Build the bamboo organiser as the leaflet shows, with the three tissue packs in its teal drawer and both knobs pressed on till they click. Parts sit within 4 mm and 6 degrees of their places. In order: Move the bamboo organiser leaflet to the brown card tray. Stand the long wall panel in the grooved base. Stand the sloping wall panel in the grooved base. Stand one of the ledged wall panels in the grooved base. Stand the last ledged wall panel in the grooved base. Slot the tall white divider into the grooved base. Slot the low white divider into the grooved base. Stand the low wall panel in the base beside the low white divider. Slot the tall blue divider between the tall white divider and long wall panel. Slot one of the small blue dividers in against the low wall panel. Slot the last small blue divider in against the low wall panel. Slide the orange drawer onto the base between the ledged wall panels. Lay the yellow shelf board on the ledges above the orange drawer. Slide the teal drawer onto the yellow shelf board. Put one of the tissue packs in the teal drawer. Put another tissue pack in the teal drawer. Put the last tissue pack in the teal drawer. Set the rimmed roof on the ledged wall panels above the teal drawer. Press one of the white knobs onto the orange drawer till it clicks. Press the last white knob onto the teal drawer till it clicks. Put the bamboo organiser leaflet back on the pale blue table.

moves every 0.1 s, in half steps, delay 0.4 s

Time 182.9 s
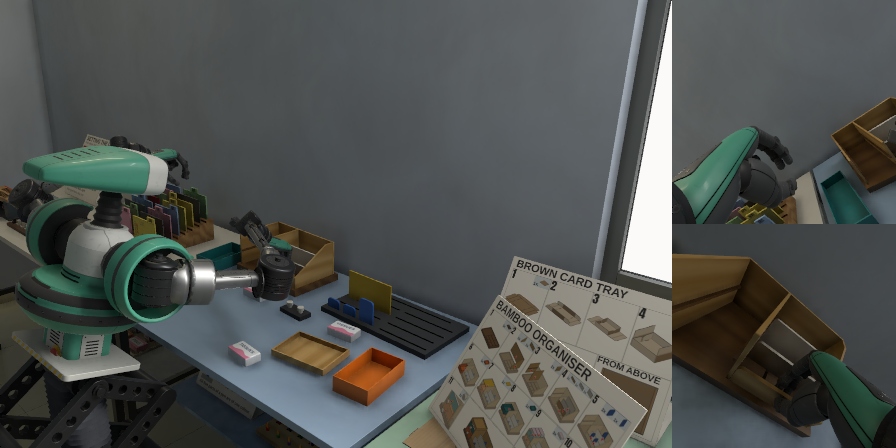C519 R457696692506600505572493569001t515538624i523554626m507554625r490543556l478541551e464658591 L379626711533587538442550435019t515470625i523437626m507436625r490459565l478461560e274638682

hold
hold
hold
Rt501507498i500496499m500497499
Rt499500500i500499500m500499500
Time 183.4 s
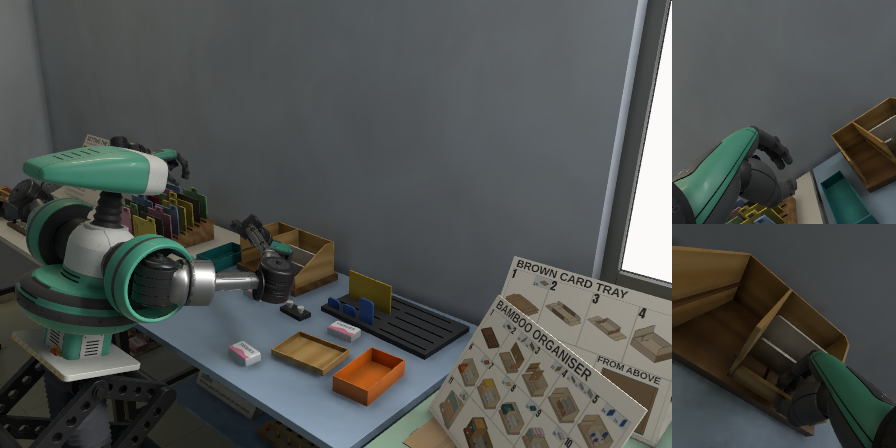C519 R457698691505600506572493569001t515538624i523554626m507554625r490543556l478541551e464659590 L379626711533587538442550435019t515470625i523437626m507436625r490459565l478461560e273638682

Rt500499500i500501500m500501500
Rt500499500i499502500m500502500
Rt500499500i500503500m500503500
Rt500498500i500503500m500503500
Rt500494500i500508500m500506500r500498504l500500502
Rt501496500l500499503
Rm500504500r500498507l501498506
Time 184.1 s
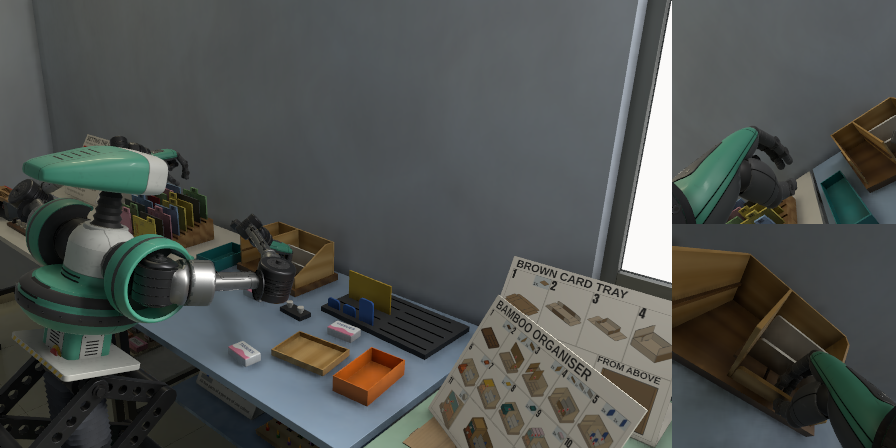C519 R457698691505600505572493569005t514536624i524556626m507556625r490543556l478541551e464659590 L379627711533587538442550435019t515470625i523437626m507436625r490459565l478461560e273638682

Rl500499503
Rt500499500i500500499r500500504
Rr500500502l500500502
Rr500500502
hold
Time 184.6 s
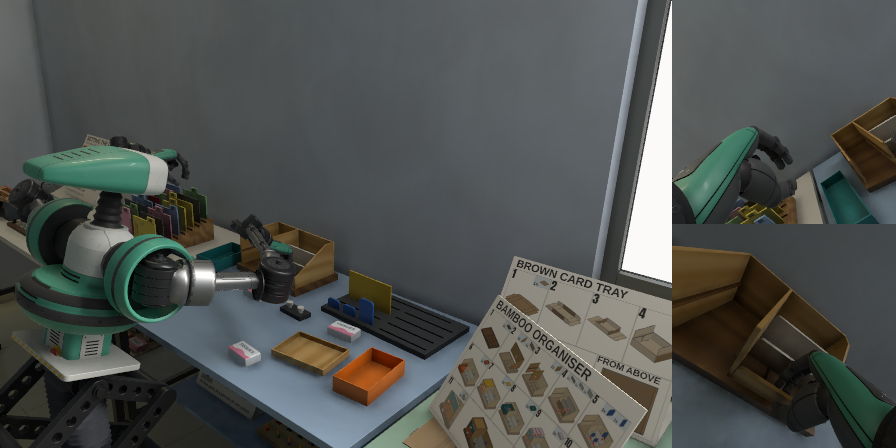C519 R457698691505600505572493569017t515531624i524564626m507563625r490541562l479540556e464659590 L379626711533587538442550435019t515470625i523437626m507436625r490459565l478461560e273638682

Rr500500501l500500502
hold
Rl501500501
hold
R500492500e503490500
R500482497l500499500
R500464489501500499500
R501450477503500497500
R503432459504500496500
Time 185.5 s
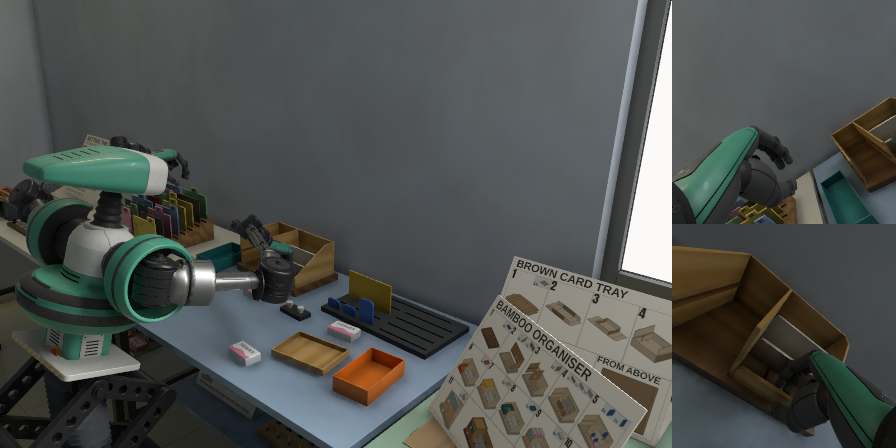C519 R457698691505600505572493569018t515530624i524563625m507563625r490541566l479540559e464659590 L379626711533587538442550435019t515470625i523437626m507436625r490459565l478461560e273638682

R502420441506498495500
R504412420507498493500e535468432
R506408407509498492500e536464421
R507406401510498490500e532464413
R505406400507496490500
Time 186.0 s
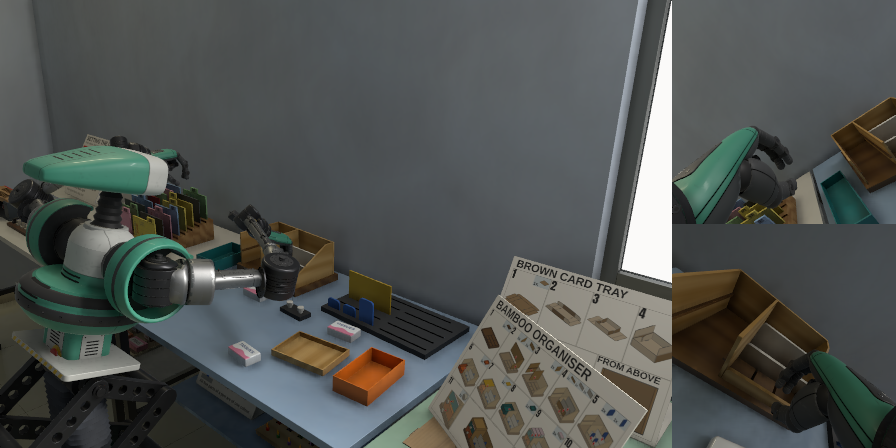C519 R457686686507599508572489569018t515530624i524563625m507563625r490541566l479539559e467655587 L379627711533587538442550435019t515470625i523437626m507436625r490459565l478461560e274638682

R505406400507496490500
R507406398507498490500
R507408398509498492500
R507406398509498492500
R507406398509498489500
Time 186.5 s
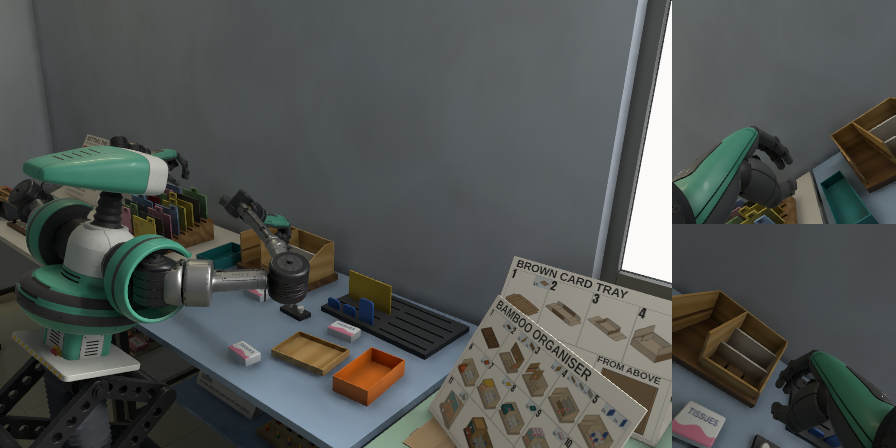C519 R459663663515597517569477569018t515530624i524563625m507563625r490541566l479539559e475647567 L379626711533587538442550435019t515470625i523437626m507436625r490459565l478461560e274638682

R507404398509496489500e485468405
R507406398507496490500e480472402
R507406398509498492500e474478404
R505406400509498492500e469484414
R507406401510498490500
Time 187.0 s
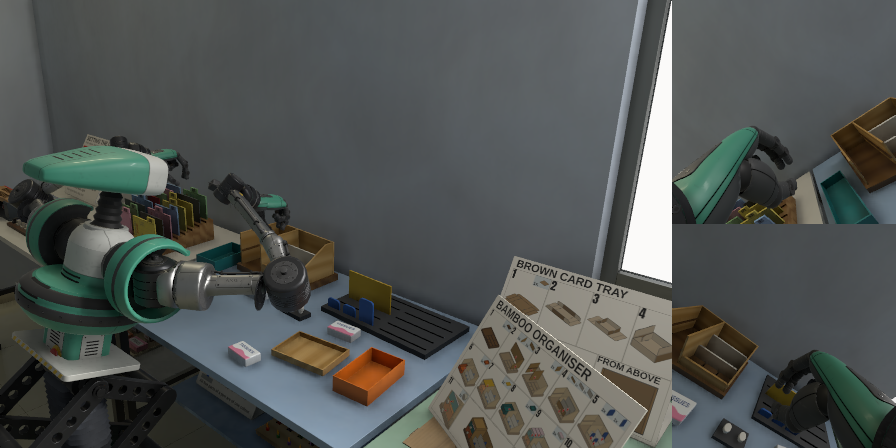C519 R461640638523594526565465568018t515530624i524563625m507563625r490541566l479539559e476641545 L379627711533587538442550435019t515470625i523437626m507436625r490459565l478461560e273638682

R506414410507496490500
R504428422506498492500
R502446443504498496500
R504464463503500497500
R502482482501500499500
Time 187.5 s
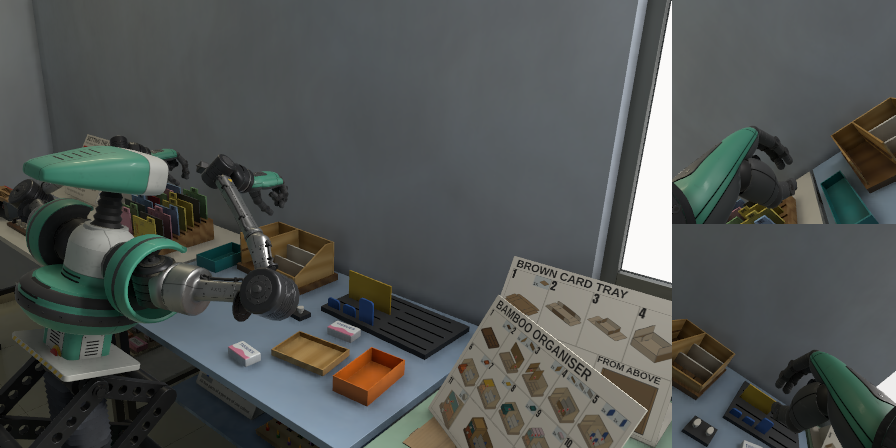C519 R463617613531589535560454566018t515530624i524563625m507563625r490541566l479539559e469636522 L379626711533587538442550435019t515470625i523437626m507436625r490459565l478461560e274638682

hold
hold
hold
B500497497
B500488490
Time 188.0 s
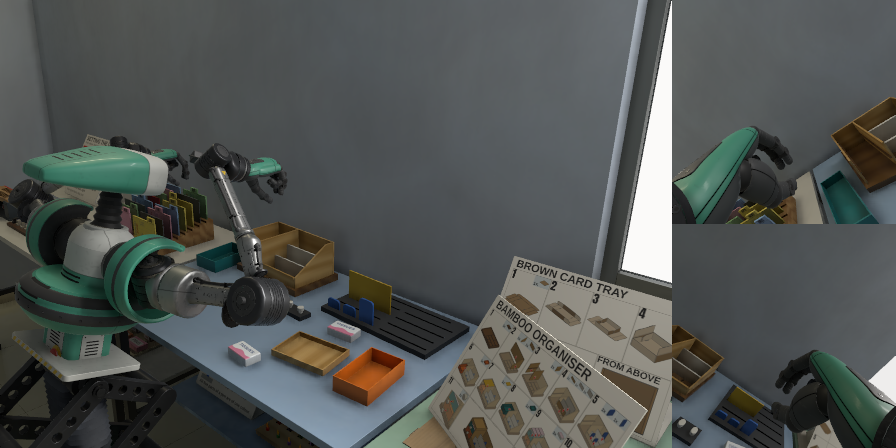C519 R463607602533586538557450565018t515530624i524563625m507563625r490541566l479539559e465635513 L379627711533587538442550435019t515470625i523437626m507436625r490459565l478461560e274638682

B500476479
B500463468
B499452458
B498444452
B498440448
B498440447
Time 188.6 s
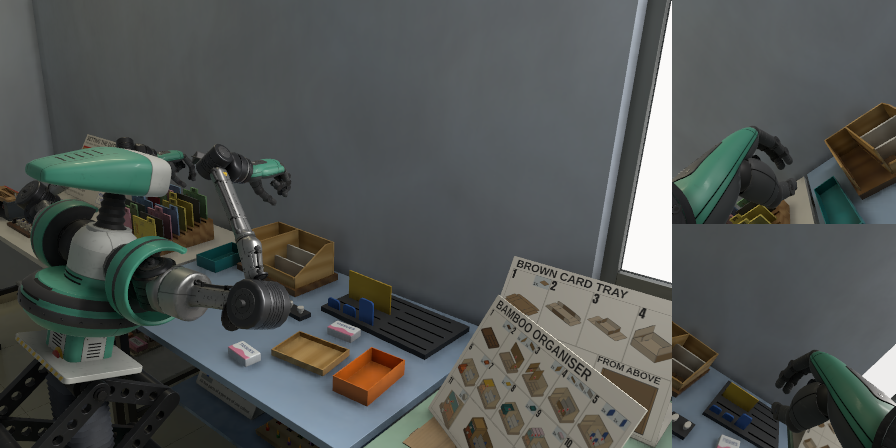C519 R468606594535587536560450563018t515530624i524563625m507563625r490541566l479539559e466635507 L388627706535587536440550438019t515470625i523437626m507436625r490459565l478461560e280638681

B498442449
B498448454
B499456462
B499468472
B500481483
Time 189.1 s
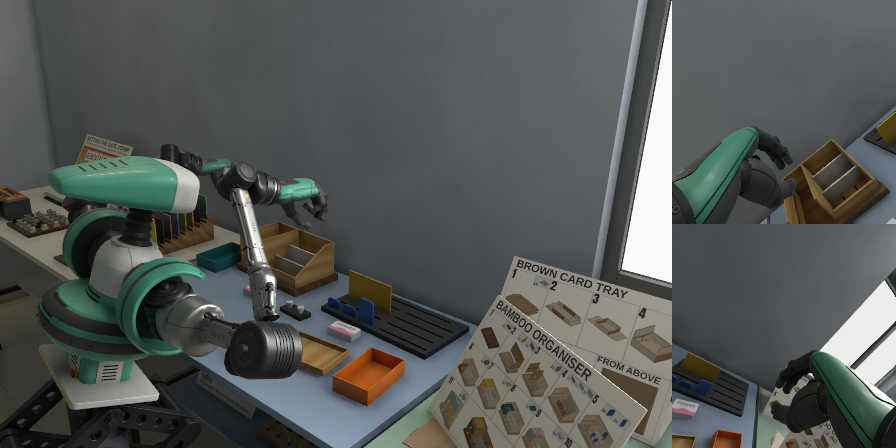C519 R491607552540587530570450551018t515530624i524563625m507563625r490541566l479539559e473635469 L432626675540587530430550449019t515470625i523437626m507436625r490459565l478461560e318638671

hold
hold
hold
hold
hold
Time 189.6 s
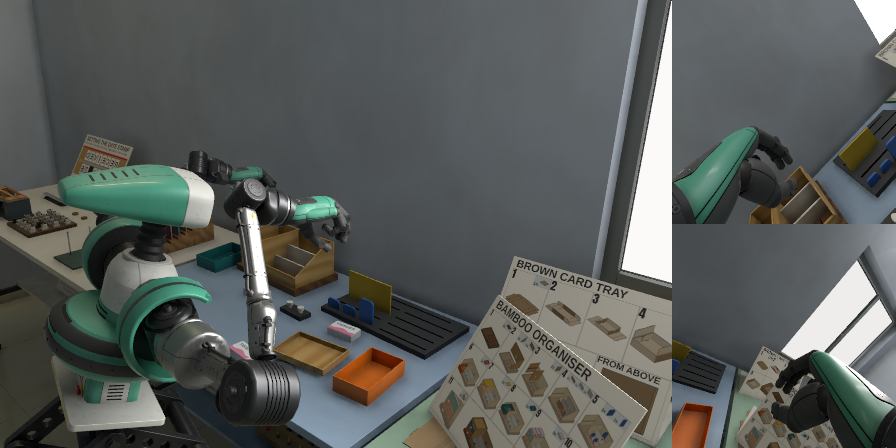C519 R500607525543586526575450544018t515530624i524563625m507563625r490541566l479539559e473635441 L454626654543587526425550457019t515470625i523437626m507436625r490459565l478461560e344638660

hold
hold
hold
hold
R501500498
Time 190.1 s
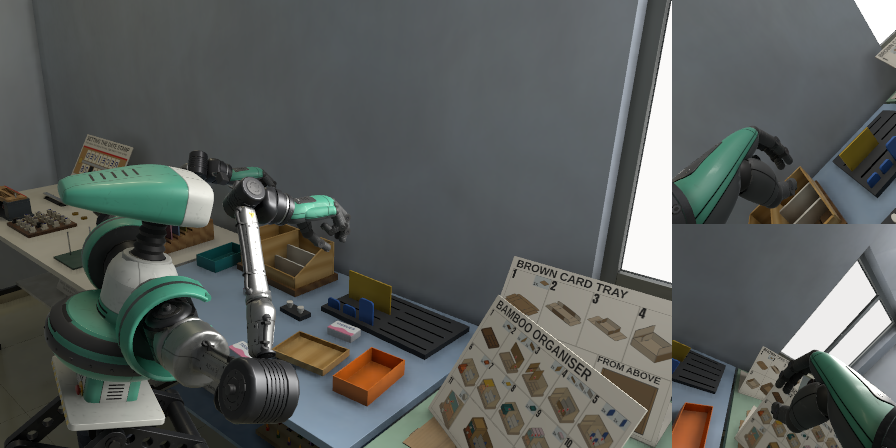C519 R500607525543586526575450544018t515530624i524563625m507563625r490541566l479539559e473635440 L454626654543587526425550457019t515470625i523437626m507436625r490459565l478461560e344638660

hold
R502510501e520516513 L502510501e507516504
R503522504e520518513 L503524502e517538510
R503528504e512520507 L503530502e524554514
R499512497e500508500 L500514500e527548513
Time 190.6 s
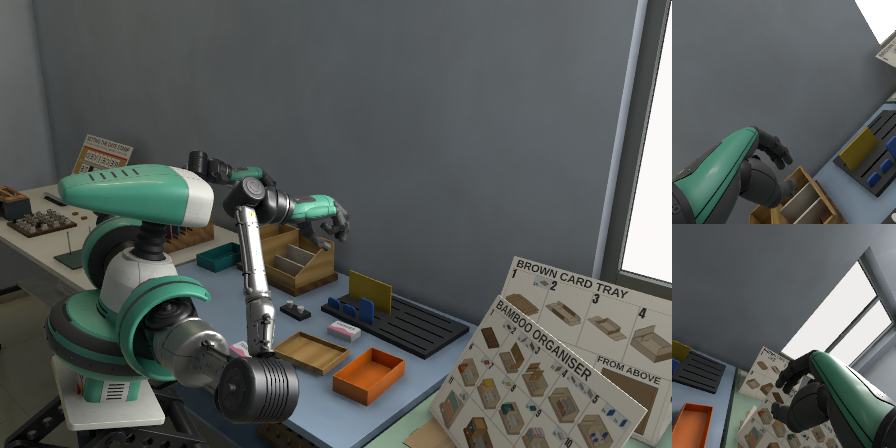C519 R500607525543586526574450544018t515530624i524563625m507563625r490541566l479539559e473635440 L454626654543587526425550457019t515470625i523437626m507436625r490459565l478461560e344638660

R494500494 L495498497e520530509
L493492496
hold
hold
hold
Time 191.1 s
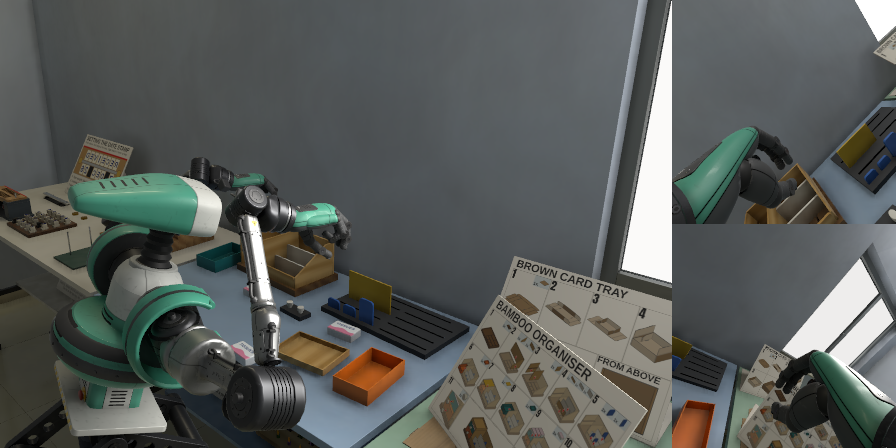C519 R500611526543587525575450544018t515530624i524563625m507563625r490541566l479539559e475640442 L454631655543587525425550456019t515470625i523437626m507436625r490459565l478461560e348646662

L511508497499500502500
L523514492496498503500
L544526486492496502500
L564538480487494502500
L581550474484494505500
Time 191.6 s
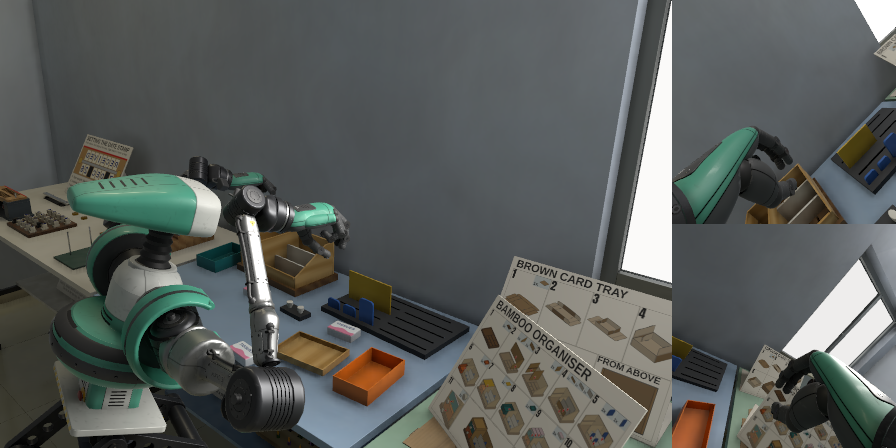C519 R500611525543586526574450544018t515530624i524563625m507563625r490541566l479539559e475640442 L454630654543587525425550456019t515470625i523437626m507436625r490459565l478461560e349648663

L592558471481492505500
R500500500 L595560468481492505500
L596560467481492505500
L598560468481492505500
L597562469481492505500e587520475
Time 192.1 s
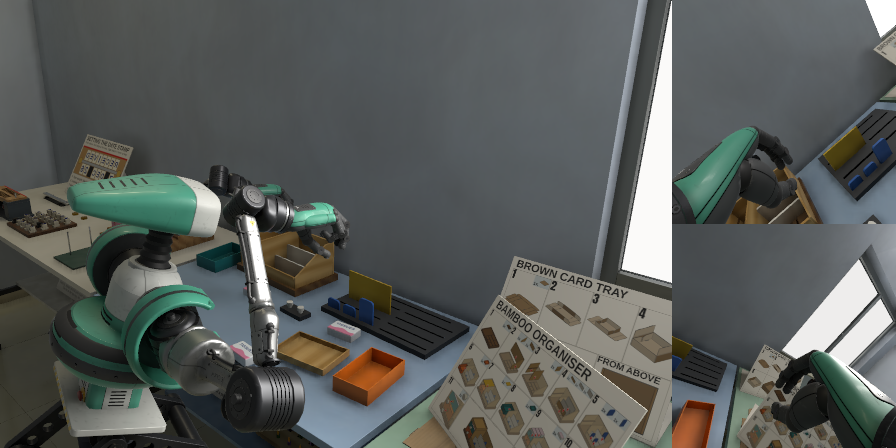C519 R500611525543586525575450544018t515530624i524563625m507563625r490541566l479539559e475640442 L468640650539590518425542449019t515470625i523437626m507436625r490459565l478461560e368654666

L597562469479492504500e580518471
L597562469479490504500
L597562469479490504500
L596562471482492504500
L591560473482492504500
